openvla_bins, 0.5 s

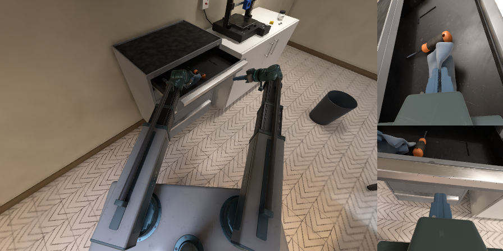R 294 -295 916, -54 -16 83, 74 -56 37, 0. L 20 -300 924, 28 -27 92, 60 80 5, 4. Camera 658, 0 -56 -83

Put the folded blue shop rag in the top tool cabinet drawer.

128 128 128 128 128 128 0 137 146 138 71 165 107 0
